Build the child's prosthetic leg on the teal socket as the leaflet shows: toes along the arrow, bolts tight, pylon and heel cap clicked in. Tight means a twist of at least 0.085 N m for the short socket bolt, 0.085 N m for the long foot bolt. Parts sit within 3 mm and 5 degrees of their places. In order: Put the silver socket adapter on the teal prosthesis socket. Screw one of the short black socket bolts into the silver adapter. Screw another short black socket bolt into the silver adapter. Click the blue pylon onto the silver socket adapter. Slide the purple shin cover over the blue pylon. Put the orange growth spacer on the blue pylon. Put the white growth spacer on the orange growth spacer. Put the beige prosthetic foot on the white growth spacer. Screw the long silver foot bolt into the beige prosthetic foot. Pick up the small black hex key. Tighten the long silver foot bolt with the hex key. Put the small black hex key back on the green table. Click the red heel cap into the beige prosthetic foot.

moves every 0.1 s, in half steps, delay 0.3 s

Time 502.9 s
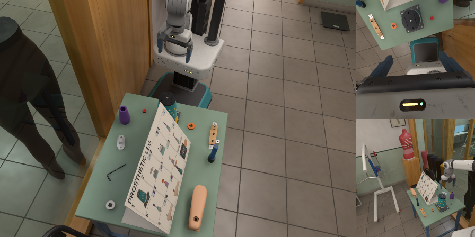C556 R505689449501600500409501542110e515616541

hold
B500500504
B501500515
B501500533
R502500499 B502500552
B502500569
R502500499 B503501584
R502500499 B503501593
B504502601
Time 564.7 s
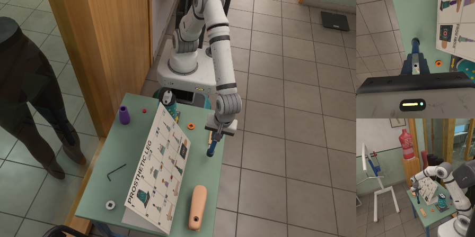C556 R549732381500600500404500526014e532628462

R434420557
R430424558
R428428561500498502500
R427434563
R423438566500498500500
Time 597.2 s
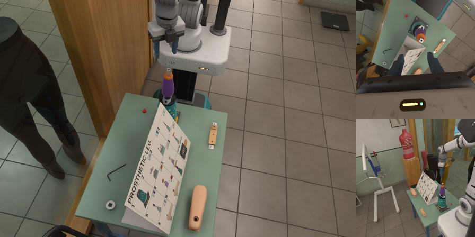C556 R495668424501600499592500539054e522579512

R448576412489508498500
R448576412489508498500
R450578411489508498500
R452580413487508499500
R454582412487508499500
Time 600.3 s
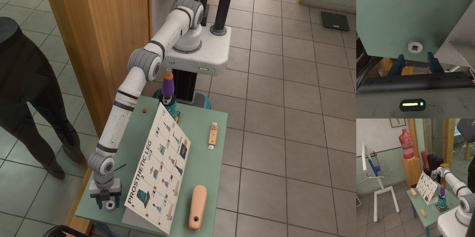C556 R446773323503593463600500509054e479671418

R500512502
R500504500
hold
hold
R500500500500500500460
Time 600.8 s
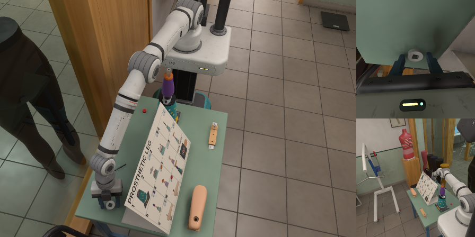C556 R446778325503593463600500509050e478674418

R500500500500500500460
R500500500500500500460
R500500500500500500460
R499500502500500500464
hold
R500500500
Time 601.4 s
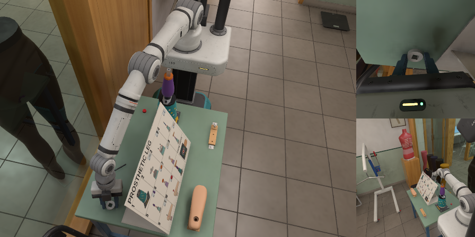C556 R446778325503593463600500509036e478674418

hold
hold
hold
R501492504
R504480507500498500500
R509454520502492501500
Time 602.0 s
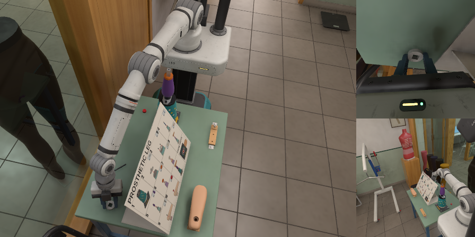C556 R446778325503593463600500509034e478674418

R517430537502484501500
R528412557505472503500
R536406573509464504500
R541404583509458504500
R544404586509454502500
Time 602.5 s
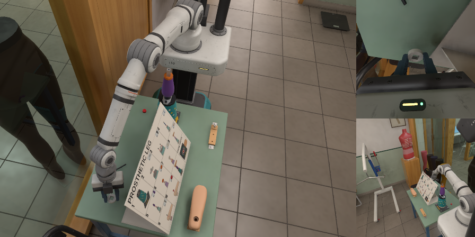C556 R448767330505593464598501517034e479662420

R545406590509454502500
R545408590509454502500
R545408590506454501500
R545408592506452499500
R546410594506452499500
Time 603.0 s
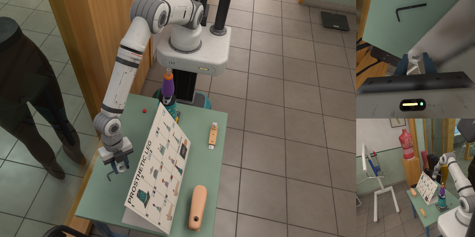C556 R459742352513596474584503554034e483629431

R546412594506452499500
R544414594505454497500
R544414594503454495500
R546416596503452495500
R546418598502452493500
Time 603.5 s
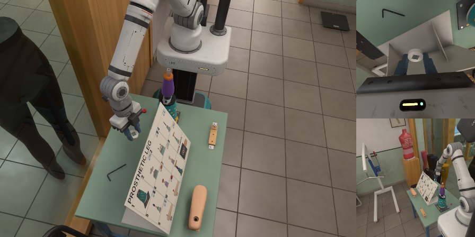C556 R471718377522596485554500584034e491605449

R547420600502454493500
R547422602500454492500
R548428606500454490500
R548434606500456490500
R544448596500464492500
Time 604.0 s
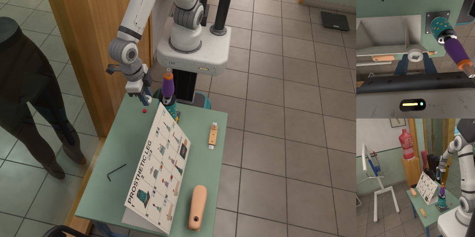C556 R483697402530595497515498599034e501589470

R539464583501472494500
R526482557501482496500
R512494532
R503500512501498498500
hold
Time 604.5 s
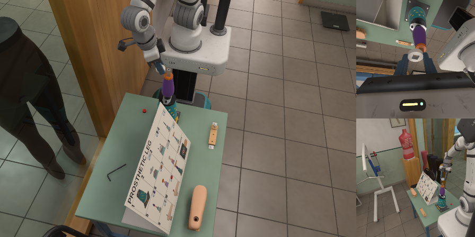C556 R494683427536593506483500598034e512580492

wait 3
R500500500
hold
hold
R506502501
R511506503
R520510505
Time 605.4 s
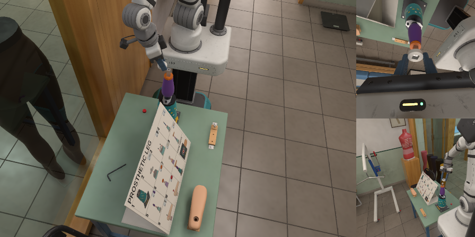C556 R495683429537593507481500598034e513580495

R526512504
R524514505
R517514504
R511512503
R504510501
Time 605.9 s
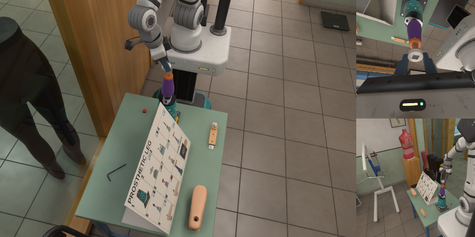C556 R500685430537593507481500598034e514580496

R500508498
R498506499
hold
hold
hold
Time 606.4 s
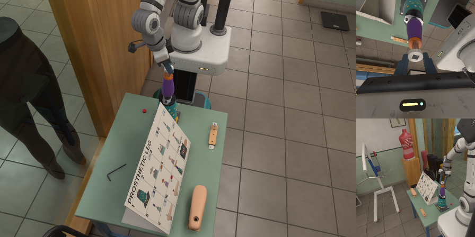C556 R501688431537593507481500598034e514580495

R502502500
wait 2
R500500502
hold
R500500500
hold
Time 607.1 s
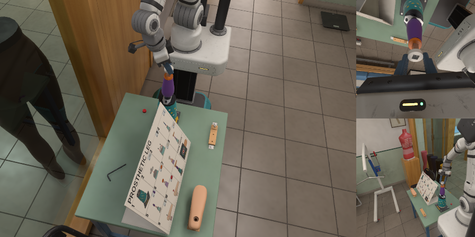C556 R501689431537593507481500598034e514580495

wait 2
R500506500
R500514500
R500522500
R500528500
R500526500
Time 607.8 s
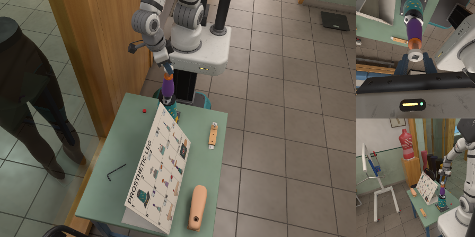C556 R501689431537593507481500598034e514580495

R500520500
R500512500
R500506500
hold
hold
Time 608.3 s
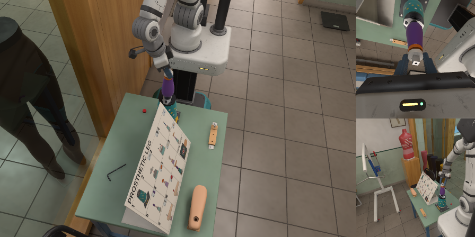C556 R501695431537593507481500598034e512581491

hold
R500500500500498500512
hold
R500500500500500500500
hold
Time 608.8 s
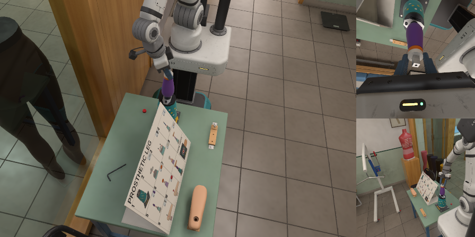C556 R501696431537593507481500598034e512581490

hold
hold
R500494500
R500484500
R500470498
R496458491498498500524
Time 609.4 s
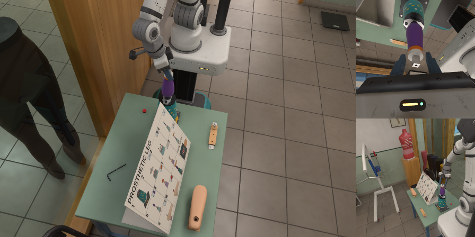C556 R501696431537593507481500598046e512581490

R490450469497494503500
R487450448495490503500
R488466416489484505500
R491488395485480506500
R501512385483476508500
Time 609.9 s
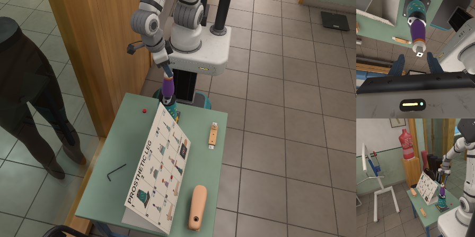C556 R500686426535593507478502597057e514580494

R510532380482474511500
R517546383482474511500
R522554388482472511500
R525560391484472510500
R527564392484472512500
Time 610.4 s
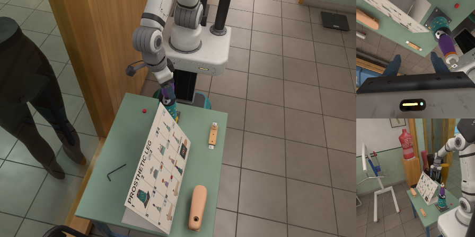C556 R500687398528596500458512590070e510584478

R530568396484472512500
R531570398484472512500
R531572400484474512500
R532574402485474514500
R534576403485472514500
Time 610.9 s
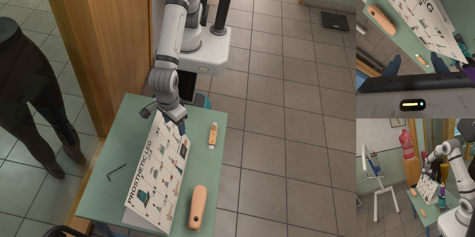C556 R508704370519598494435517574070e511595454

R535576405487472514500
R533578408487472515500
R535580407487472515500
R535582409488472517500
R536584411490472517500
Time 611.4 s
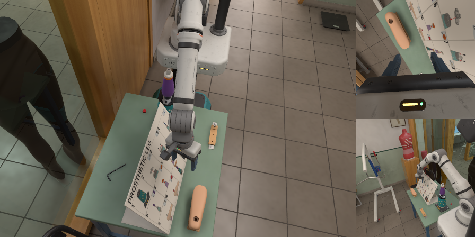C556 R517724344509599486417516553070e516613433

R536584413490472517500
R535584415492474516500
R531580425493478514500
R526572438494484510500
R517552461495490505500
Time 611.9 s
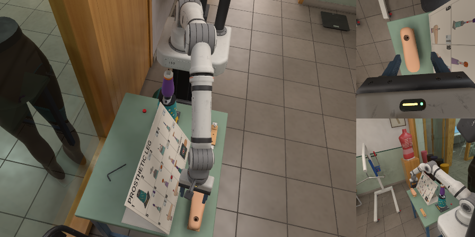C556 R526746321499598478404506529070e524640417

R509532479497496503500
R504514491
hold
hold
hold
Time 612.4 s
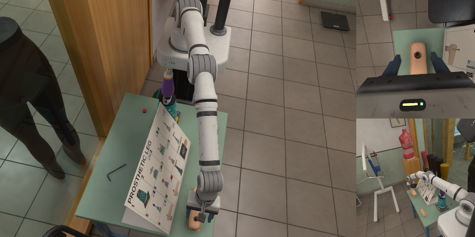C556 R532760309495597475402500519070e528666410

hold
R497504505500500500496
R496512507500502500500
R494524510500504500500
R495536512500504500500
R496540507
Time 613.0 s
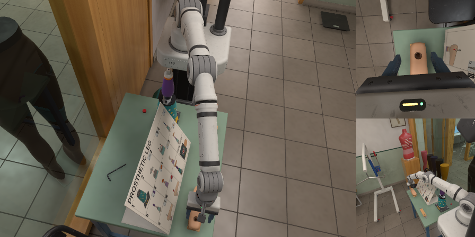C556 R531761309495597475402500519070e529666410

R497536505
R499526502
R500514500
hold
R500502500
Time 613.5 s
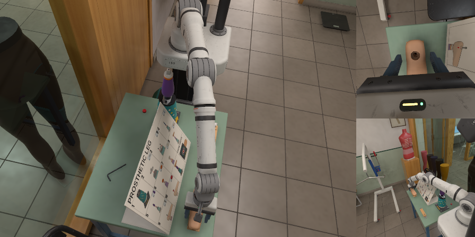C556 R530769311495597475402500521066e528670409

R500500500500500500460
R500500500500500500460
R500498500500500500460
R500498502500500500460
R500500502500500500460
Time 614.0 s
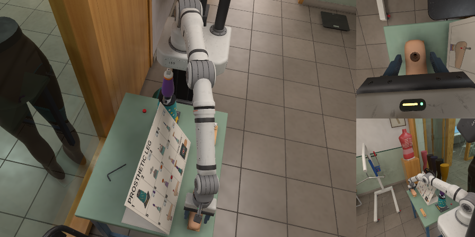C556 R530771311495597475402500521066e528672409

R500500500500500500460
R500500500500500500490
R500500500500500500490
R500500500500500500490
hold
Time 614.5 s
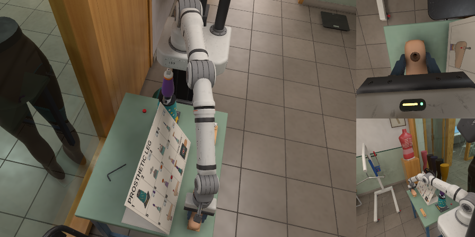C556 R530771311495597475402500521044e528671409

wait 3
R500494500
R500484502
R499464506
R498446517
R494426536
R493414555
R491406572
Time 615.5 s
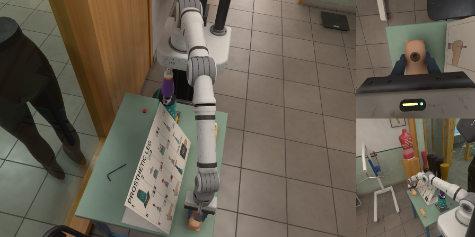C556 R530767312495597474402500521044e528668410

R490406585
R487406590
R487408592
R488410594
R486412596
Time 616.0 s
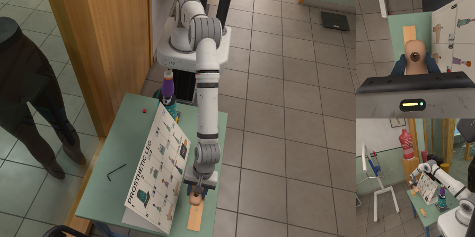C556 R528744329495596474402500521044e527636419

R486414596
R486416596
R487418598
R487418600
R487420600
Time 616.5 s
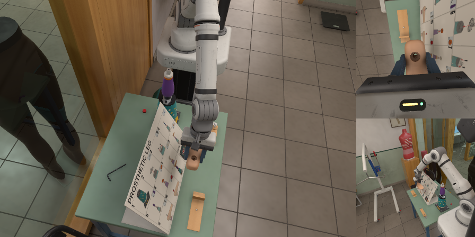C556 R524720354495596474402500521044e525607439

R487422600
R486424602
R486426604
R487430606
R487434608
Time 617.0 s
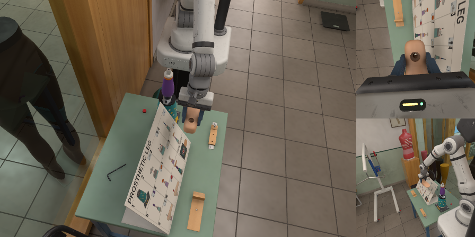C556 R521699380495596474402500521044e522588467

R486438612
R486446612
R487464600
R491480580
R494492551
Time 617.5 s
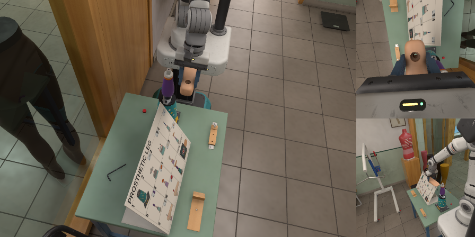C556 R517682409495596474402500521044e521579502

R496500526
R498502509
hold
hold
hold
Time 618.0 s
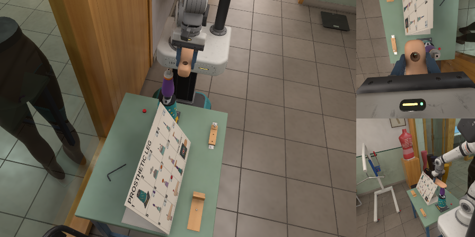C556 R515679424495597474402500521044e522580523

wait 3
R493500504
R483502508
R473502515
R464504521
R459504524
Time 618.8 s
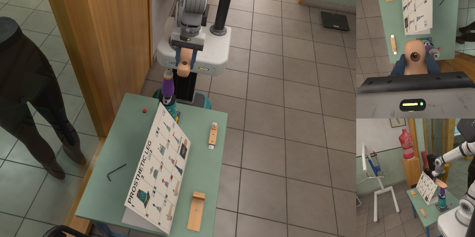C556 R514679425495597475402500521044e522580523

R459504524
R462506522
R469510516
R482510509
R491510504
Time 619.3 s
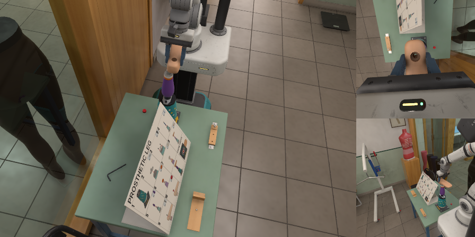C556 R504680430495596474402500521044e525580527

R499508502
R500506500
hold
hold
hold
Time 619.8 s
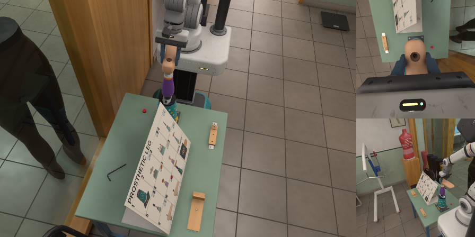C556 R501683432494596474402500521044e526580526

hold
R500500502
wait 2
R498498500
hold
R500500500
hold
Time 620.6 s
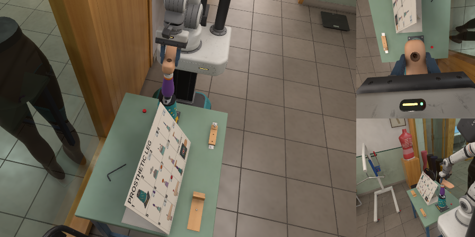C556 R501683432494596474402500521044e526580526

hold
R500498500
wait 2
R500502500
R500508500
R500514500
R500516500
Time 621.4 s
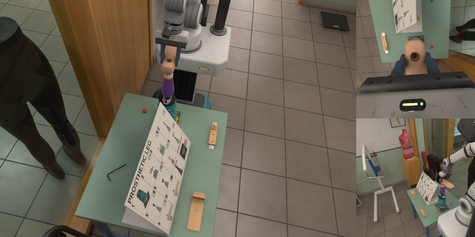C556 R500683432494597474402500521044e526580526

R500516500
R500512500
R500508500
R500506500
hold
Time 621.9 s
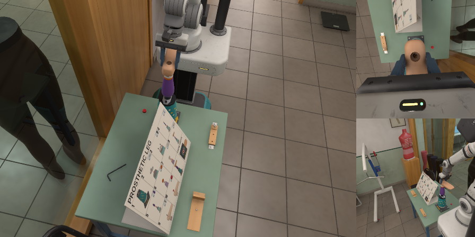C556 R500687432494597474402500521044e525580523

hold
hold
R500502500
R500500500502500500518
hold
R500500500500500500500
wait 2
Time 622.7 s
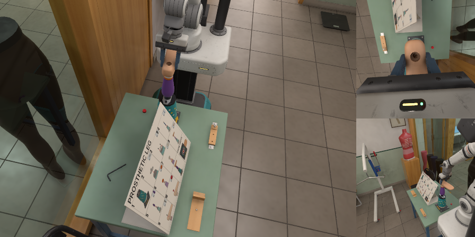C556 R500687432494597475402500521044e525580523

hold
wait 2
R500492500
R500484500
R504470499
R514460497500500500460
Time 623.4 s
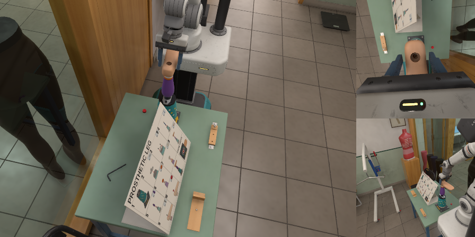C556 R500687432494597475402500521062e525580523

R535454491502496501500
R558460486504492501500
R581478478506488501500
R597504476506486501500
R599532476509484502500
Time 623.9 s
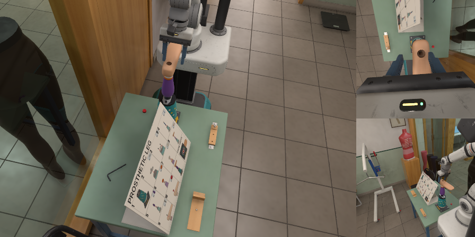C556 R506678431494597476402499519054e525580528

R595556477508484500500
R586576479508484500500
R576588483508484500500
R569596487508482498500
R561602487508482498500
